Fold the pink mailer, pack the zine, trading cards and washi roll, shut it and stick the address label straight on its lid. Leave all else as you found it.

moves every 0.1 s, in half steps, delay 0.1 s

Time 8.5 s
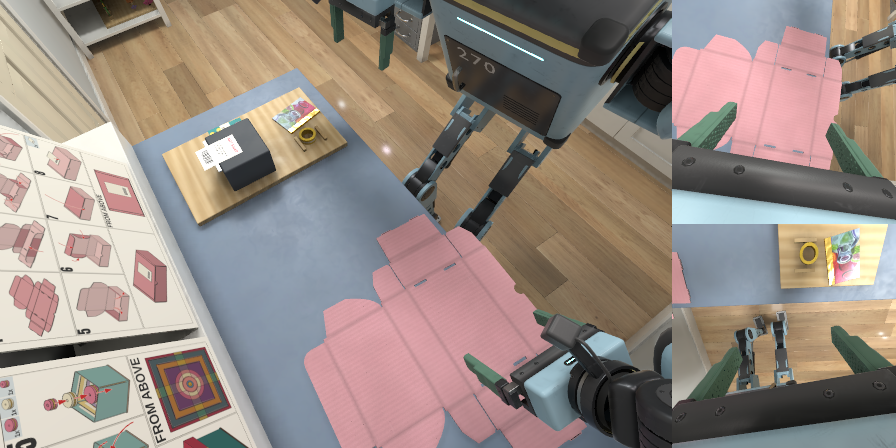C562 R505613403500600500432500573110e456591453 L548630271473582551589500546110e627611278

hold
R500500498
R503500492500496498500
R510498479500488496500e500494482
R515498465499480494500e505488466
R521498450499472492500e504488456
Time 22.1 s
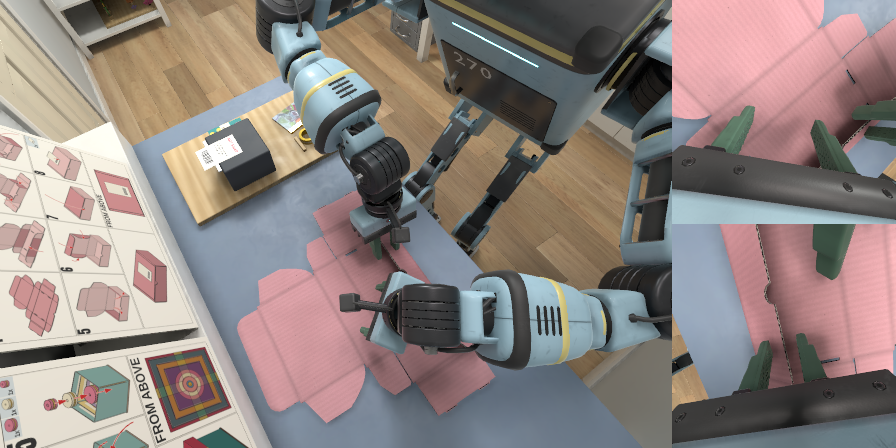C562 R513665320508597476412496453031e472591398 L505661290472592527540486591070e596622280

L520506434493438471500e490476497
L520504434495438471500e484474499
L520506436494438473500e480478502
R496530502 L522510440494442473500
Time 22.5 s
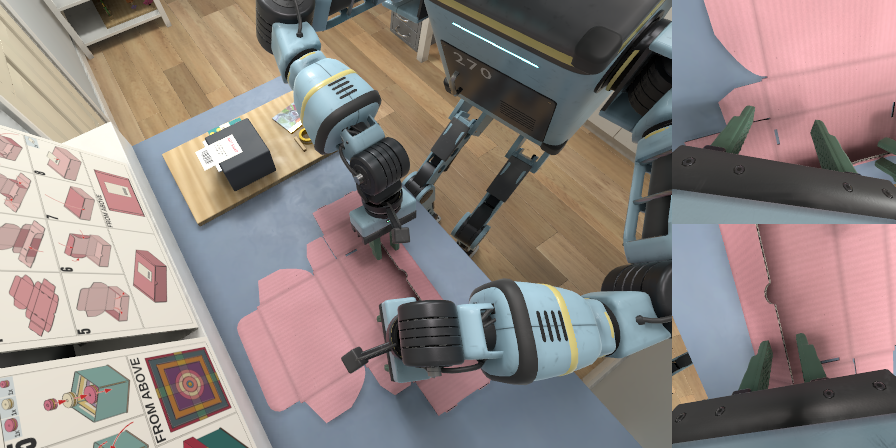C562 R513665320508597476412496453031e472592397 L510662274486598511484487598070e594617279

L516526453496460482500
L509542469497478490500
L501540486498492496500
L498528498
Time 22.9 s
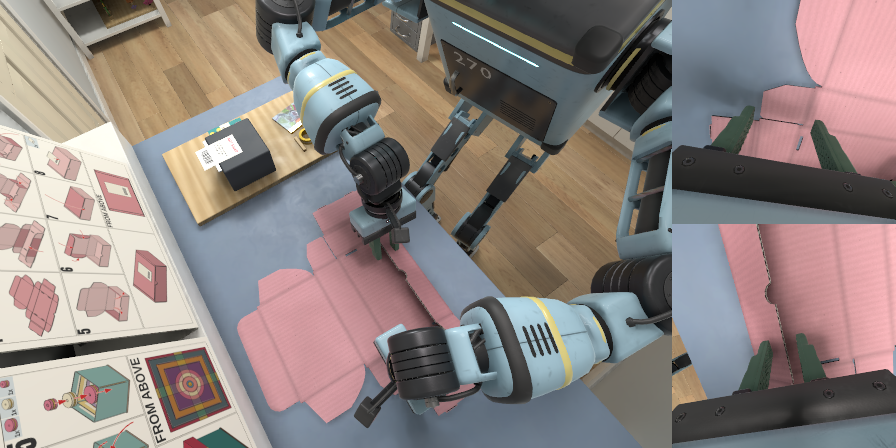C562 R513665320508597476412496453030e472591398 L514667264497600505453494588070e590617280

L498520500
L498516500
L498510498
hold
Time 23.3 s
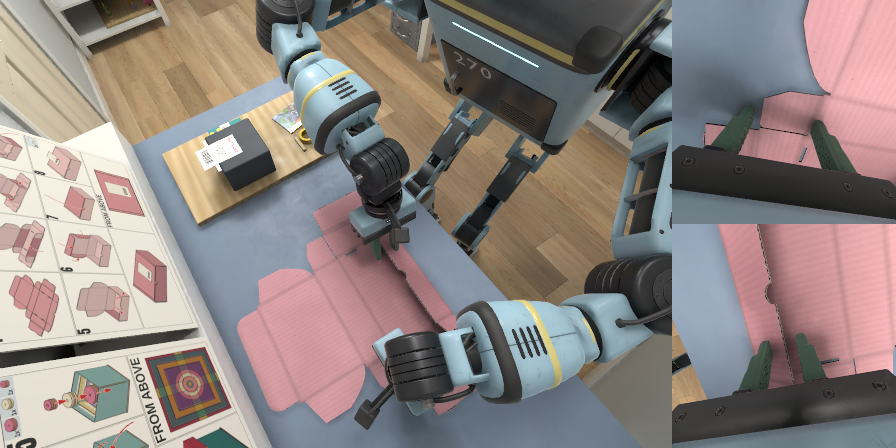C562 R513665320508597476412496453030e472591398 L514671264497600504452495588070e590618281

hold
hold
hold
hold
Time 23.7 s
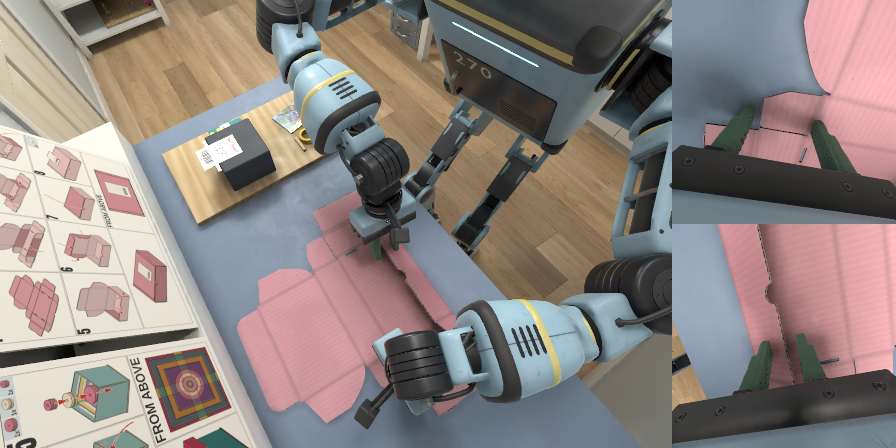C562 R513665320508597476412495453030e472592398 L514671264498600504452495588070e590618281

hold
hold
hold
hold
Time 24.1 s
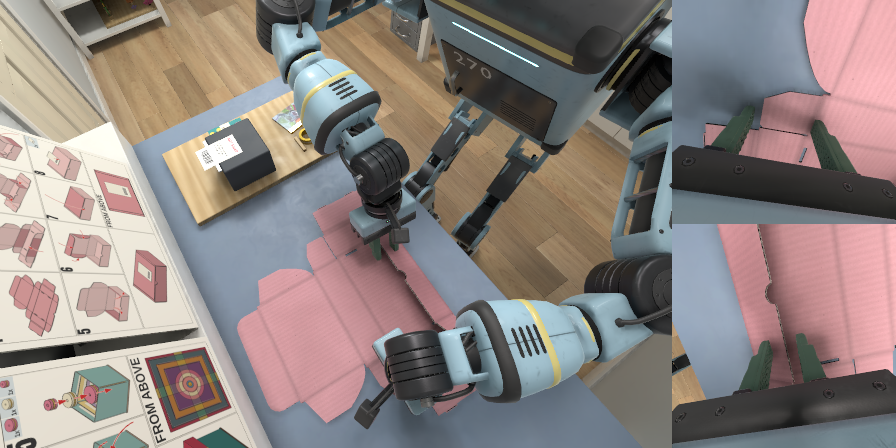C562 R513665320508597476412495453030e472592398 L514671264498600504452496588070e590618281

hold
hold
hold
hold
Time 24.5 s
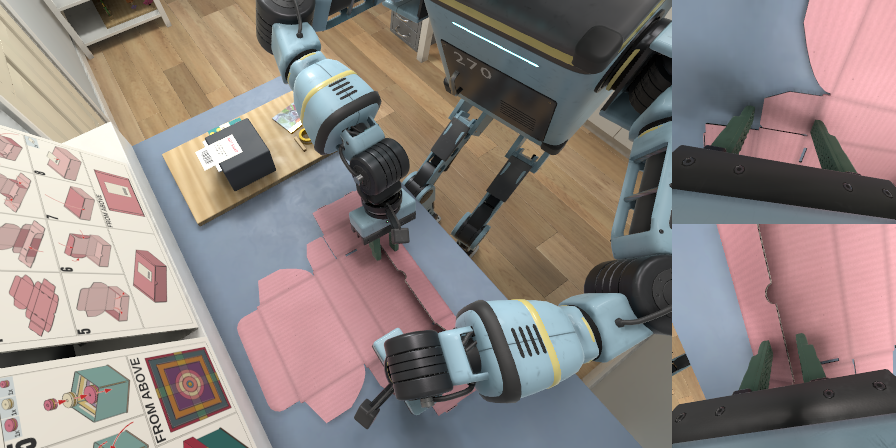C562 R513665320508597476412495453030e472592398 L514671264498600504452496588070e590618281

hold
hold
hold
hold
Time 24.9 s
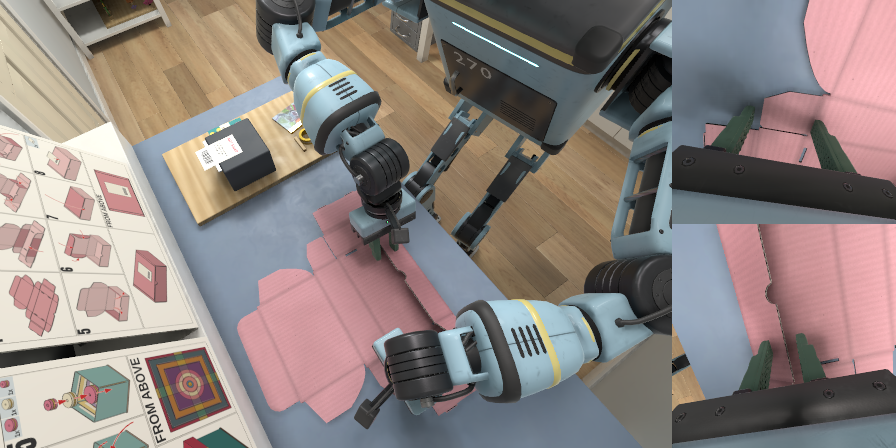C562 R513665320508597475412495453030e472592398 L514671264498600504452496588070e590618281

hold
hold
hold
hold
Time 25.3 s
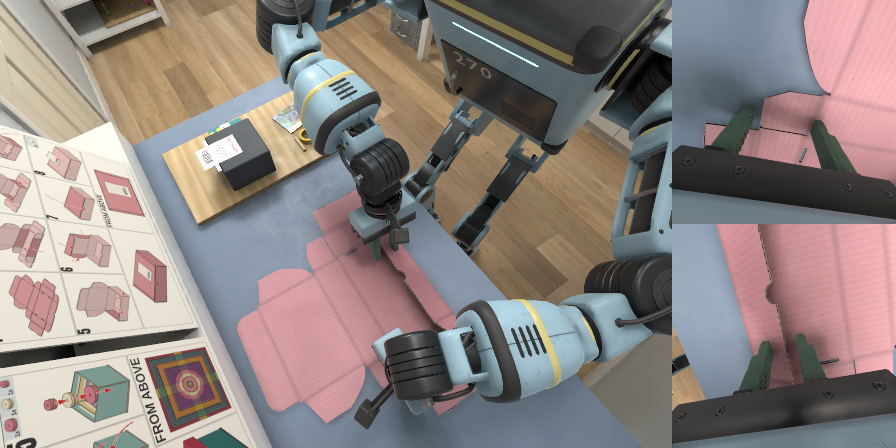C562 R513665320508597475412495453030e472592398 L514671264498600504452496588070e590618281

hold
hold
L490506503
L481504506
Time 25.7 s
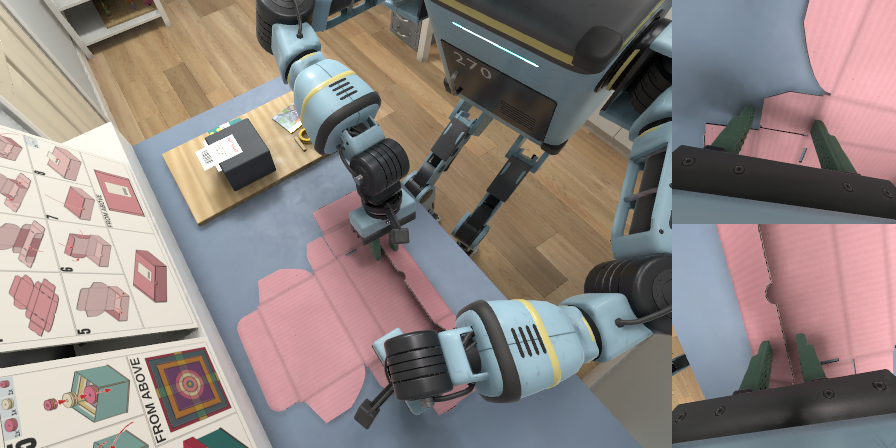C562 R513665320508597475412495453030e472592398 L514671264498600504452496588070e590618281

L481504508
L489504507
L493504505
L493502507
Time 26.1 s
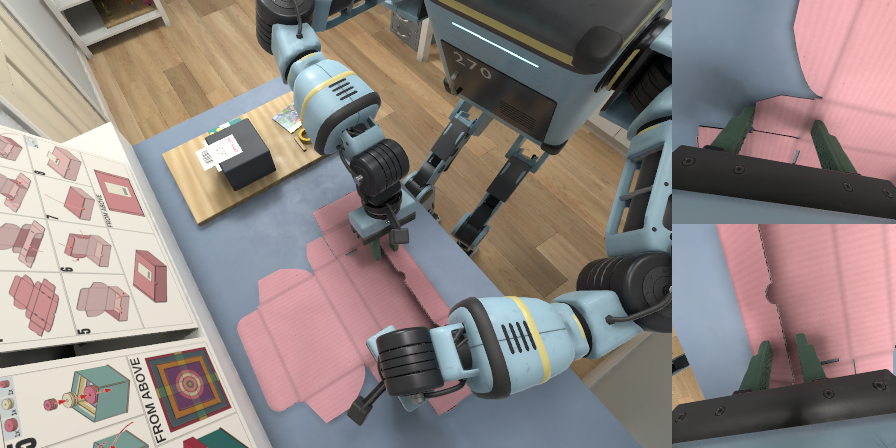C562 R513666320508597476412495453030e472592397 L511671265498600504452496587071e588618282

L493498507
L493494507
L493486509
L493480509
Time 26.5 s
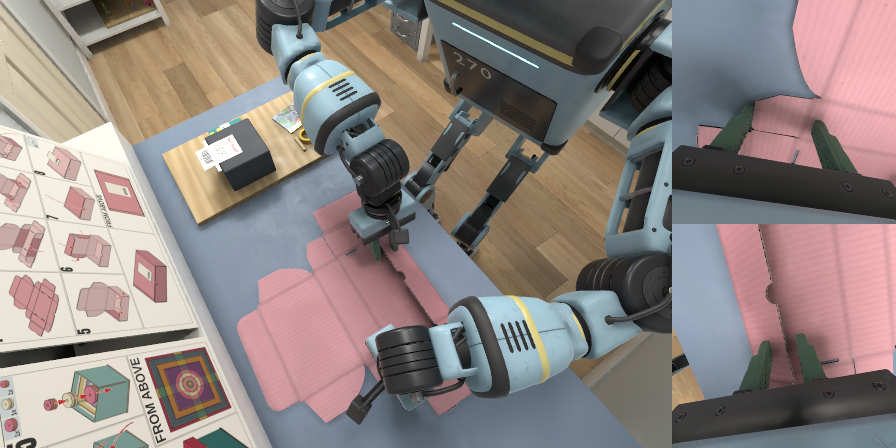C562 R513666320508597476412495453030e472592397 L511671265498600503452496587072e587618282

R500524502 L493476513
L491476515
L488476519
L488478519
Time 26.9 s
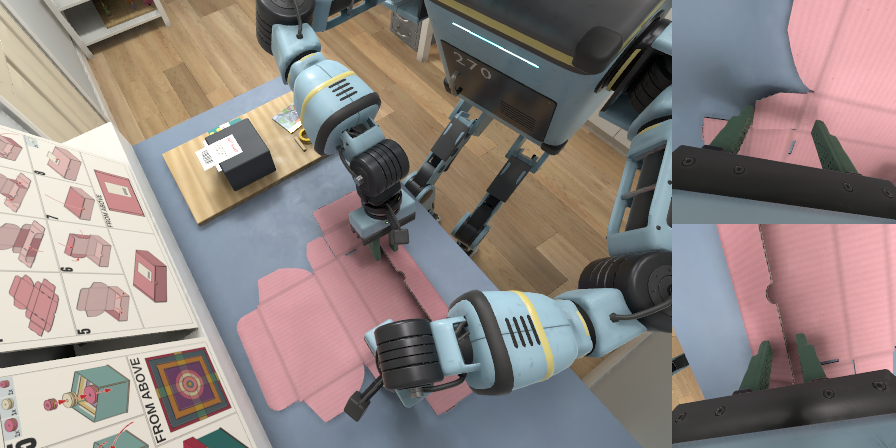C562 R513666320508597476412495453030e472592397 L511665266498600503452496588072e587616282

L498496504
L507516485
L510532477
L508534483
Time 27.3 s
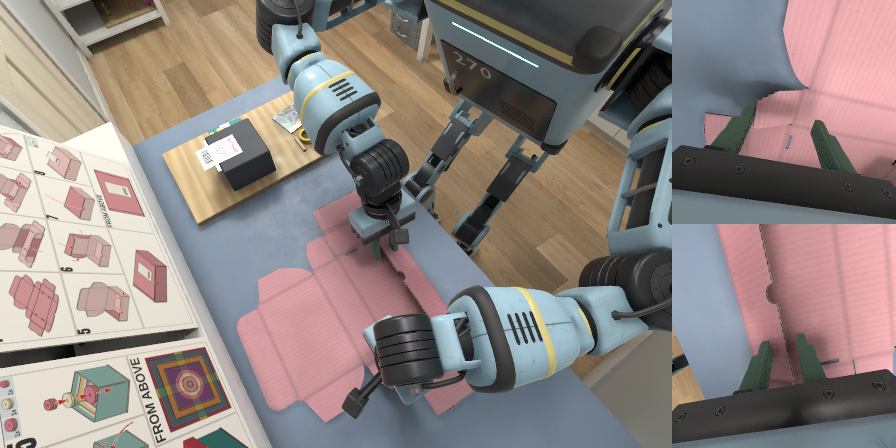C562 R513666320508597476412495453030e472592397 L511664266498600504452496588070e587616282

L503528494
L498516504
L493496511e498490498
L489480515e494488499
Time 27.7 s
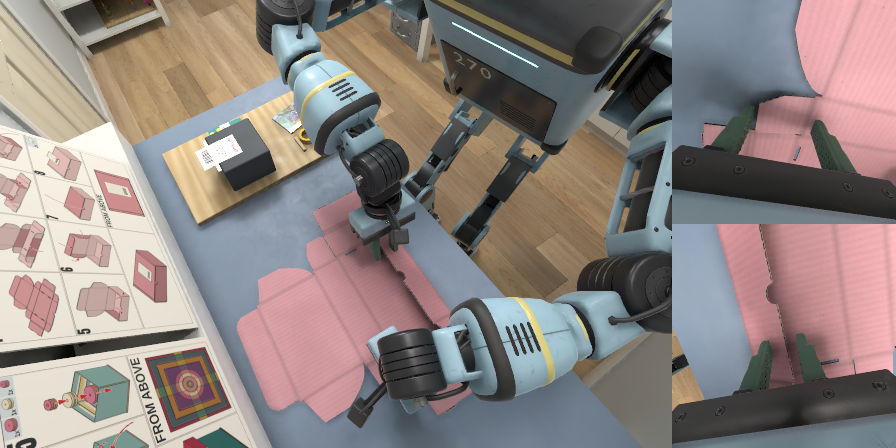C562 R513666320508597476412495453030e472592397 L511669265497600505452495588070e588618282

L486472519e492488501
L484476525502502498460
L482484522507502487460
L482498518513502473460
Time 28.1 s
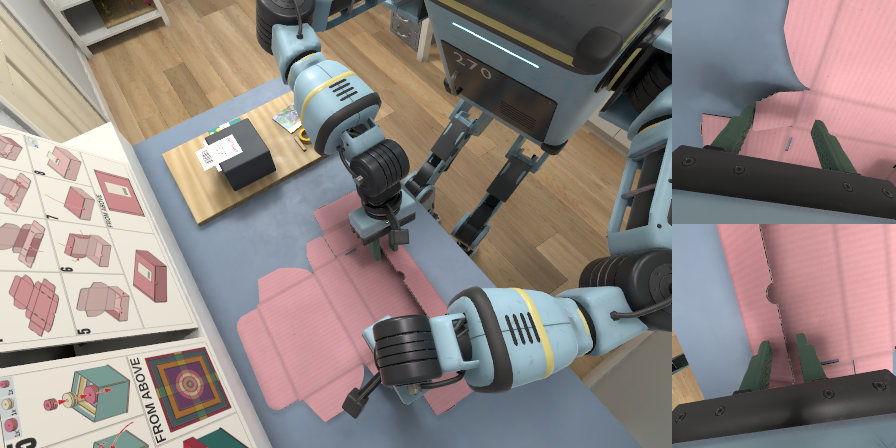C562 R513666320508597476412495453031e472592397 L510664267498600503452496588064e586615282

L485504511511500469500
L487498505509500473500
L494496501506500478500
L498498502
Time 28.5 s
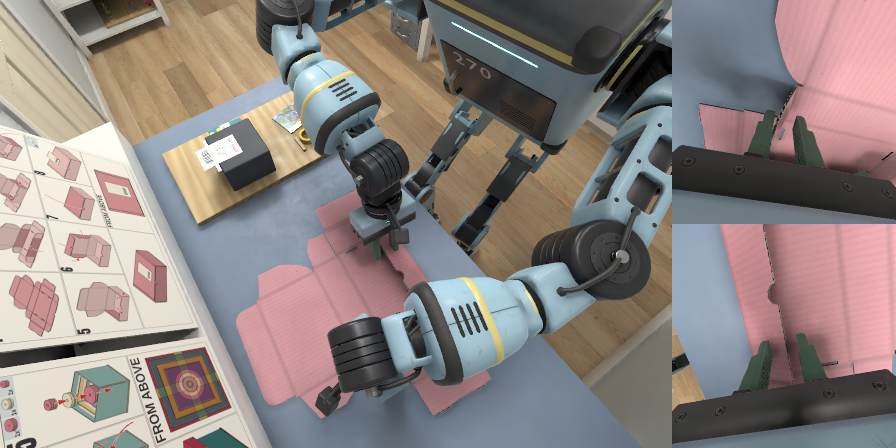C562 R513666320508597476412496453031e472592397 L507663270518598511452499588024e569611291

L498500500
hold
L498502498500502500476
hold
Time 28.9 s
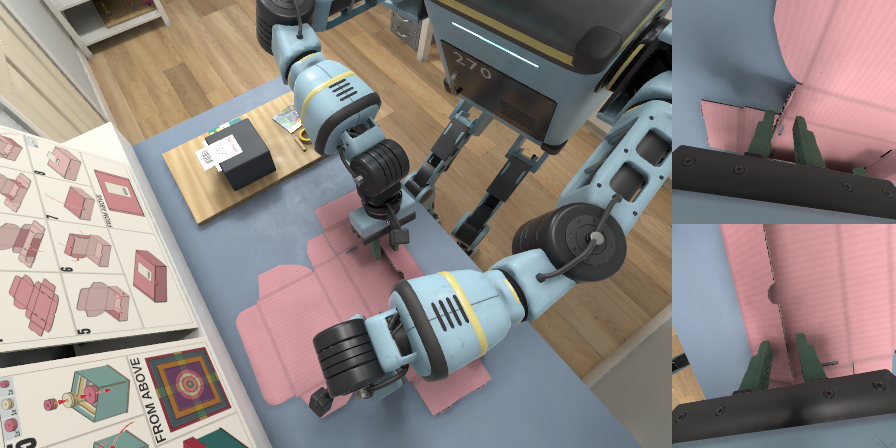C562 R513666320508597476412496453030e472592397 L507662271523597512452500588024e565609295

hold
hold
L501502494500498500500
hold
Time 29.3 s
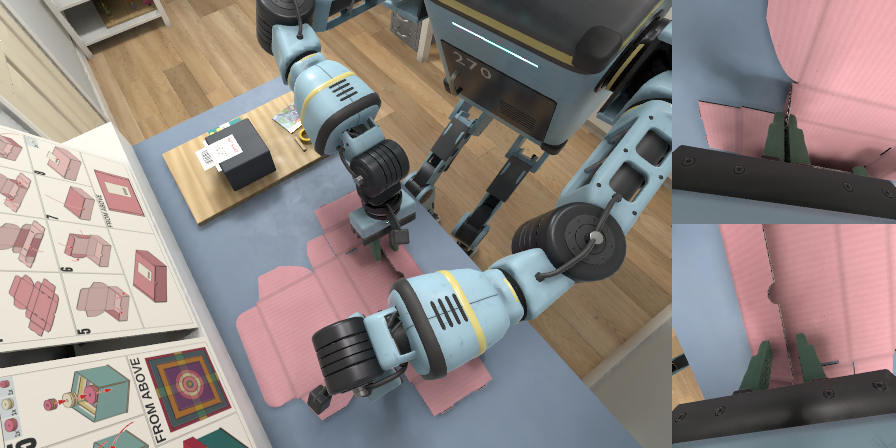C562 R513666320508597476412495453030e472592397 L507662271523597512453500588003e565609295

hold
hold
hold
hold
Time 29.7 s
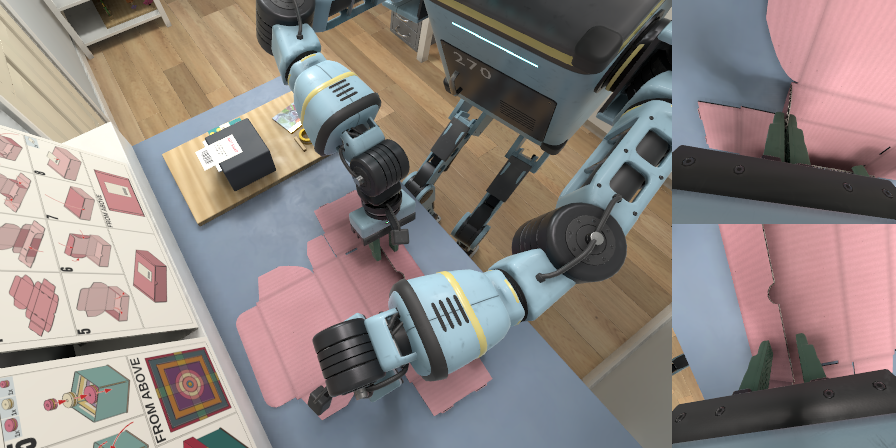C562 R513666320508597476412495453030e472592397 L507662271522597513453499588002e565609295

hold
hold
hold
hold
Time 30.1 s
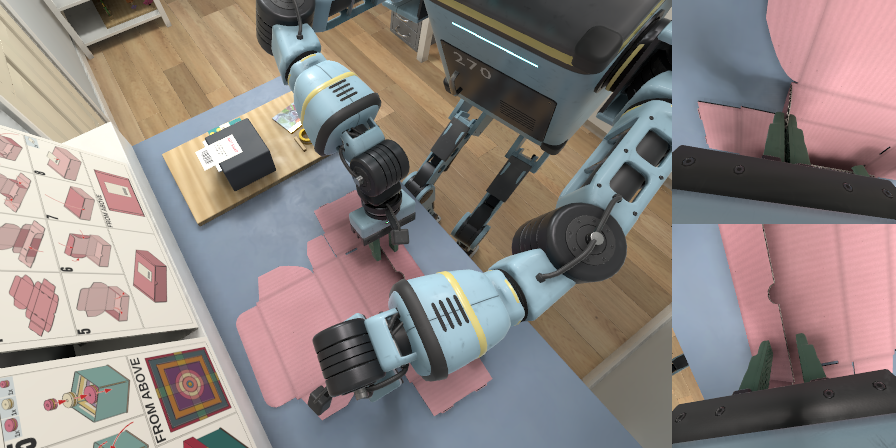C562 R513666320508597476412495453030e472592397 L507662271522597513453499588002e565609295

hold
L501502494498498498510
hold
hold
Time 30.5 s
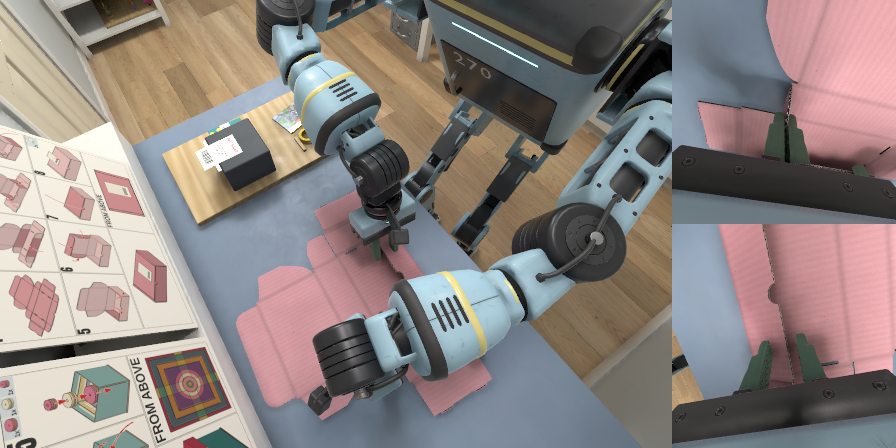C562 R513666320508597476412495453030e472592397 L507662271522597513453499588002e565609295

hold
L496502500
L494502503500504500500
L491502505
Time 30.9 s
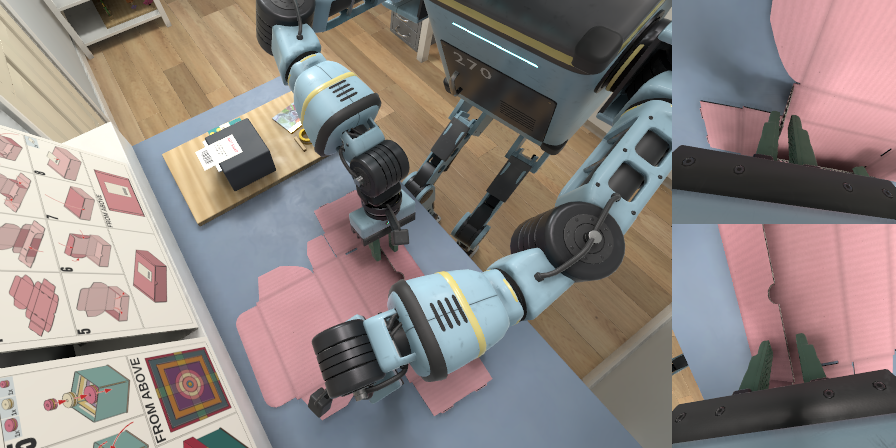C562 R513666320508597476412495453030e472592397 L507662271523597512452500588013e564609295

L494502501500502500500
hold
hold
L500500500500500500488
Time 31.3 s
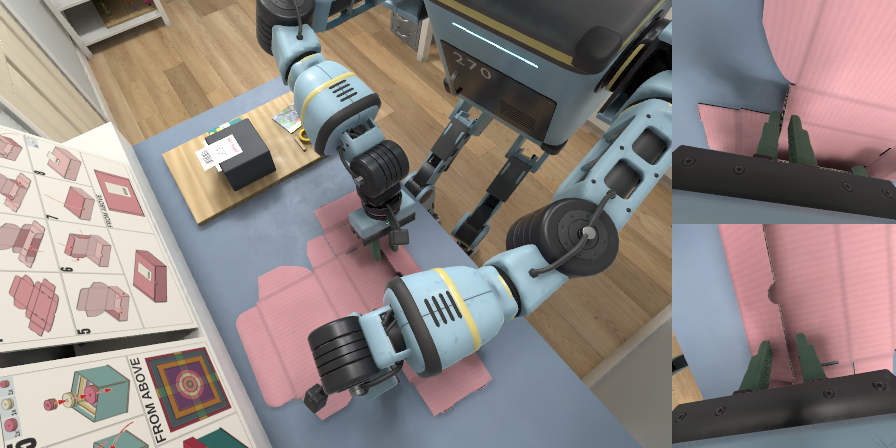C562 R513666320508597476412495453030e472592397 L506662271523597512454500589013e563609296

hold
hold
hold
hold
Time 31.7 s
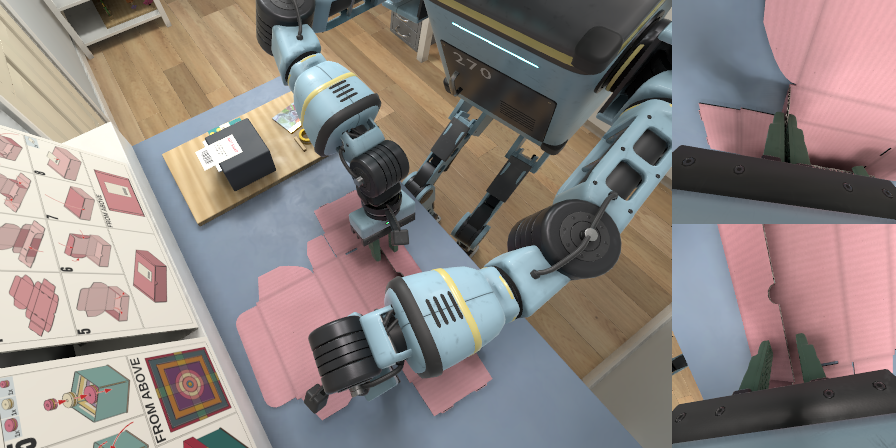C562 R513666320508597476412495453030e472592397 L506662271523597512454500589002e564609296

hold
hold
hold
hold
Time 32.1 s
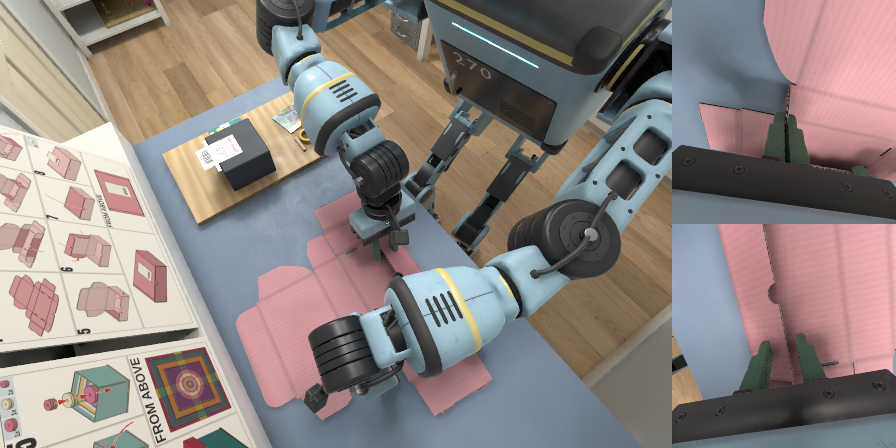C562 R513666320508597476412495453030e472592397 L506662271523597511454500589002e564609296

hold
hold
hold
hold
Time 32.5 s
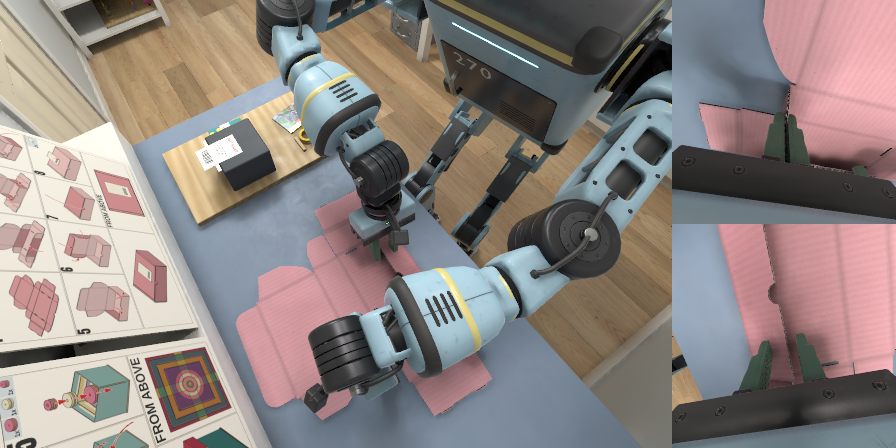C562 R513666320508597476412495453030e472592397 L506662271523597511454500589002e564609296

hold
hold
hold
hold
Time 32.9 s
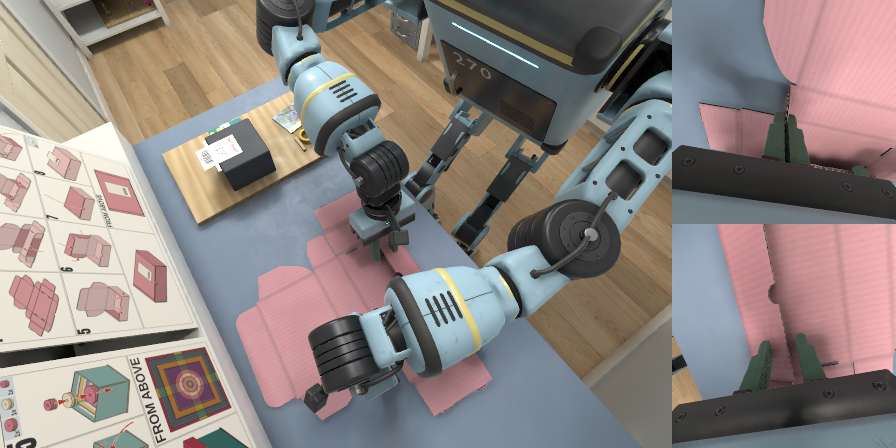C562 R512666320507597476412495453030e472592397 L506662271523597511454501589002e564609296

hold
hold
hold
hold
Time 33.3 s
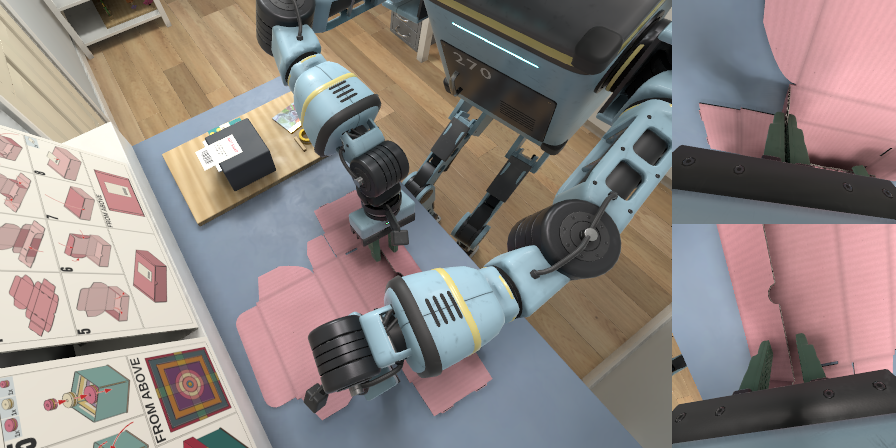C562 R512667320507597476412495453030e472592397 L506662271523597511454500589002e564609296

hold
hold
hold
hold
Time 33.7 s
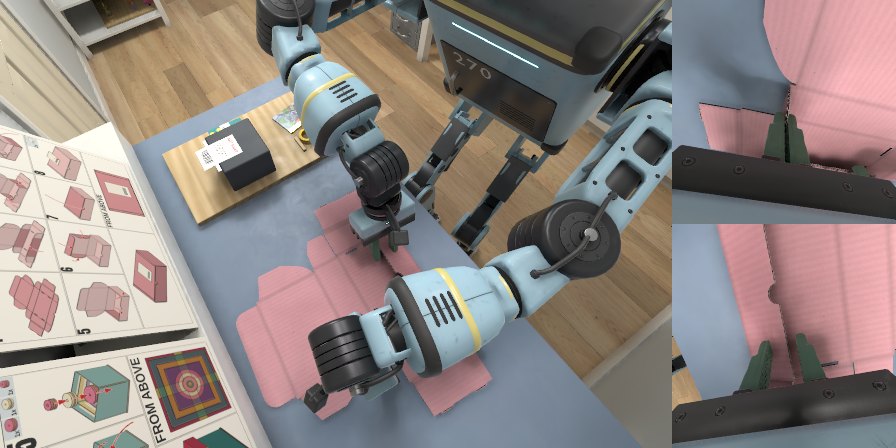C562 R512667320507597476412495453030e472592397 L506662271523597511454500589002e564609296

hold
hold
hold
hold
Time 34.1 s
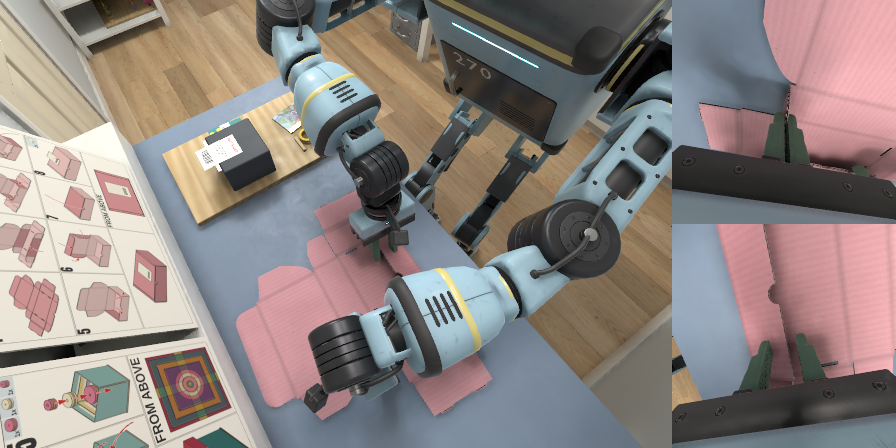C562 R512667320507597476412495453030e472592397 L506662271523597511454500589002e564609296

hold
R502518502 L502500502497500508504
L504498504492500517500
R502518502 L508496505490500525500
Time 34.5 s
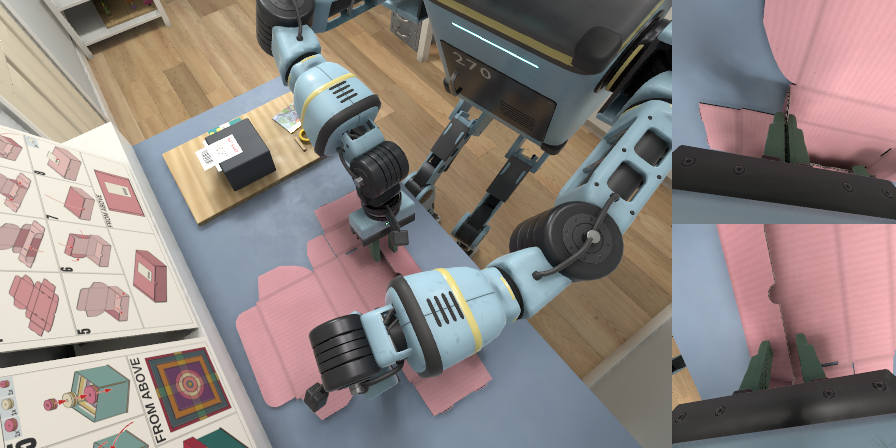C562 R512667320507597476412495453030e473592397 L506662271521597510454501589002e566609294

L510496505489500529500
L511496507487500531500e587518454
L513498507485500533500e586514460
L515498509483502537500
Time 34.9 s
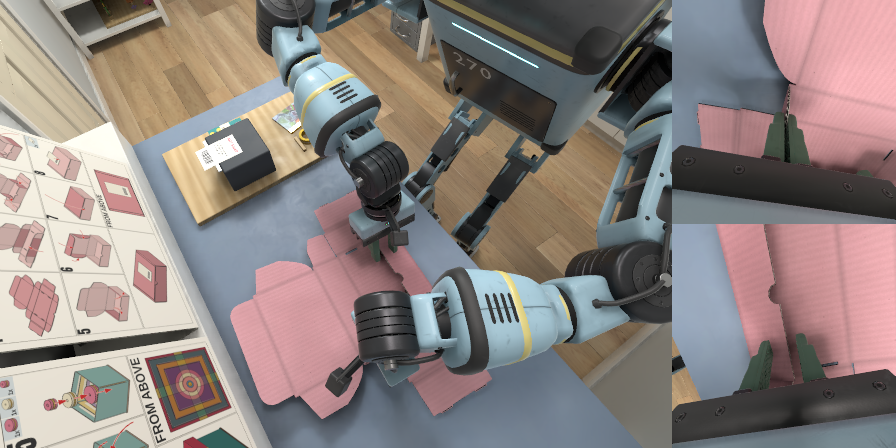C562 R512667320507597476412495453030e472592397 L508660272500600500454501589003e584614282

L517500510482502539500
L517502510482500541500
L519504512482500543500
L525510516487502531500
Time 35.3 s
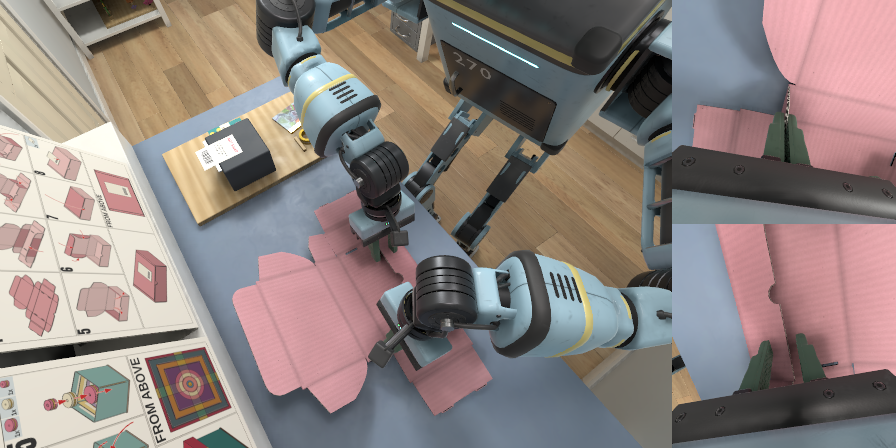C562 R512667320507597476412495453030e473592397 L511659274471594484454501589003e604618276

L532518519
L532528521
L532540523
L528552523505504492504
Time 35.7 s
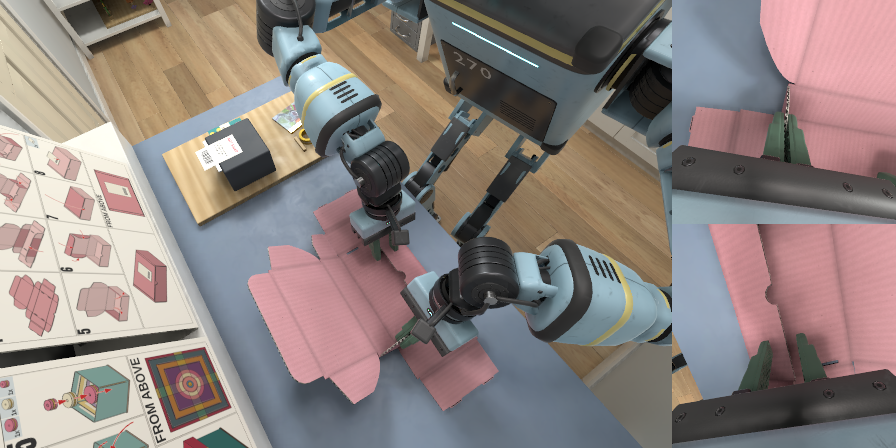C562 R513667321508597477412496453031e472592397 L517660276456587476453501588004e617621275

L522560520e514514503
L515560515e512512503
L507558509
L501552506507504495500
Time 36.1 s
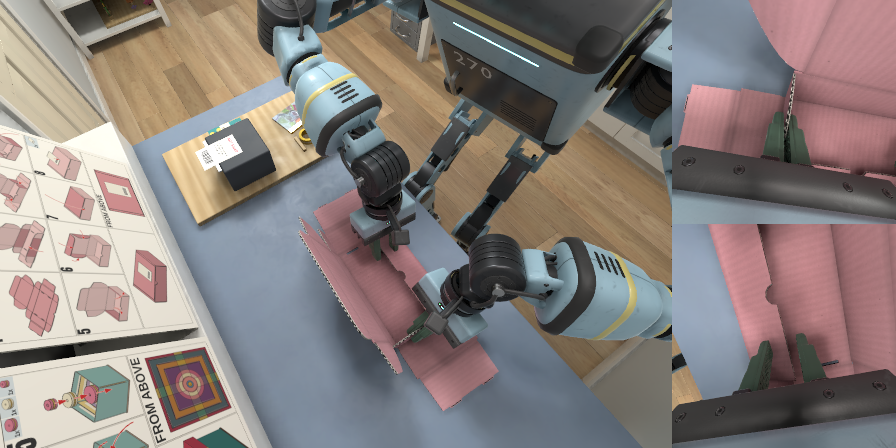C562 R513667321507597477412495453030e473592397 L522666279457587476453501588003e621622276

L496544504
L498536502512502479500
L500536502524502456500
L500536504524504456500
